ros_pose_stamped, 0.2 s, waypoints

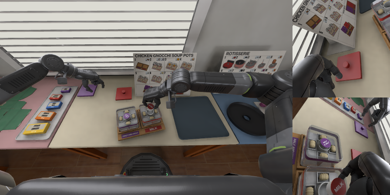R 374 -27 143, 0 0 -100, 29 96 0, 18, tips 15 23 124, 16 68 125, 7 45 65, -10 42 58, -22 41 52. L 489 290 162, 1 -1 -100, -50 87 -1, 33, tips 15 -13 124, 15 -80 125, 6 -43 74, -10 -41 66, -21 -39 60. Base. Head -1 50. Camera 85 1 588, 62 -1 -79, -1 -100 0
right_pose: {position: {x: 0.3739, y: -0.0266, z: 0.1430}, orientation: {x: -0.146, y: -0.989, z: 0.000, w: 0.002}}
right_gripper: {position: 0.0182}
right_thumb: {thumb_x: 0.0154, thumb_y: 0.0232, thumb_z: 0.1244}
right_index: {index_x: 0.0156, index_y: 0.0683, index_z: 0.1252}
right_middle: {middle_x: 0.0067, middle_y: 0.0446, middle_z: 0.0645}
right_ring: {ring_x: -0.0103, ring_y: 0.0418, ring_z: 0.0579}
right_little: {little_x: -0.0217, little_y: 0.0411, little_z: 0.0519}
left_pose: {position: {x: 0.4891, y: 0.2904, z: 0.1619}, orientation: {x: -0.257, y: 0.966, z: -0.004, w: 0.003}}
left_gripper: {position: 0.0333}
left_thumb: {thumb_x: 0.0147, thumb_y: -0.0135, thumb_z: 0.1240}
left_index: {index_x: 0.0149, index_y: -0.0803, index_z: 0.1254}
left_middle: {middle_x: 0.0064, middle_y: -0.0432, middle_z: 0.0738}
left_ring: {ring_x: -0.0096, ring_y: -0.0406, ring_z: 0.0662}
left_little: {little_x: -0.0211, little_y: -0.0390, little_z: 0.0595}
base: {forward: 0.0000, left: 0.0000, turn_left: 0.000}
head: {pan: -0.010, tilt: 0.873}

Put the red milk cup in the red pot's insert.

right_pose: {position: {x: 0.3730, y: -0.0266, z: 0.1170}, orientation: {x: -0.146, y: -0.989, z: 0.000, w: -0.002}}
right_gripper: {position: 0.0028}
right_thumb: {thumb_x: 0.0159, thumb_y: 0.0301, thumb_z: 0.1233}
right_index: {index_x: 0.0163, index_y: 0.0617, index_z: 0.1238}
right_middle: {middle_x: 0.0067, middle_y: 0.0447, middle_z: 0.0645}
right_ring: {ring_x: -0.0105, ring_y: 0.0420, ring_z: 0.0578}
right_little: {little_x: -0.0214, little_y: 0.0412, little_z: 0.0517}
left_pose: {position: {x: 0.4892, y: 0.2905, z: 0.1618}, orientation: {x: -0.257, y: 0.966, z: -0.003, w: 0.004}}
left_gripper: {position: 0.0336}
left_thumb: {thumb_x: 0.0148, thumb_y: -0.0135, thumb_z: 0.1240}
left_index: {index_x: 0.0150, index_y: -0.0808, index_z: 0.1254}
left_middle: {middle_x: 0.0064, middle_y: -0.0440, middle_z: 0.0731}
left_little: {little_x: -0.0208, little_y: -0.0389, little_z: 0.0595}
base: {forward: -0.0001, left: 0.0000, turn_left: 0.000}
